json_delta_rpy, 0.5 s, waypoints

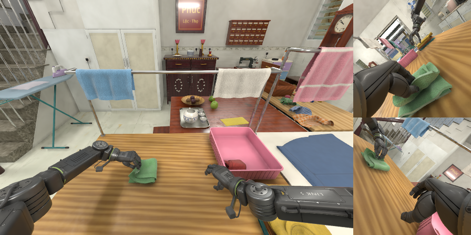R 456 -144 882, 36 20 -91, 80 43 41, 45, tips 12 11 105, 18 68 106, 4 68 105, -11 68 102, -23 69 92. L 562 198 819, 0 -46 -89, -1 89 -46, 1, tips 13 -31 105, 18 -45 106, 2 -43 108, -11 -41 103, -24 -41 92. Base. Head 0 32. Camera 143 0 1382, 85 0 -53, 0 -100 0

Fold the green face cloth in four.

{"right": {"position": {"x": 0.0, "y": -0.1, "z": 0.0}, "thumb": {"thumb_x": 0.4, "thumb_y": -0.5, "thumb_z": 0.1}, "index": {"index_x": 0.0, "index_y": -0.1, "index_z": 0.0}, "middle": {"middle_x": 0.0, "middle_y": 0.1, "middle_z": 0.0}, "ring": {"ring_x": 0.2, "ring_y": 0.8, "ring_z": 0.1}, "little": {"little_x": 0.0, "little_y": 0.2, "little_z": 0.0}}, "left": {"position": {"x": 0.1, "y": 7.1, "z": 6.7}, "rotation": {"roll": 1.4, "pitch": 0.1, "yaw": 0.0}, "grip": 0.52, "thumb": {"thumb_x": -0.7, "thumb_y": 18.2, "thumb_z": -0.2}, "index": {"index_x": -0.5, "index_y": -21.4, "index_z": -0.6}, "middle": {"middle_x": 0.7, "middle_y": -23.1, "middle_z": -2.5}, "ring": {"ring_x": 0.1, "ring_y": -25.4, "ring_z": -0.8}, "little": {"little_x": 1.1, "little_y": -26.9, "little_z": -0.2}}, "base": {"forward": 0.1, "left": -0.2, "turn_left": 0.0}, "head": {"pan": 0.0, "tilt": 0.1}}
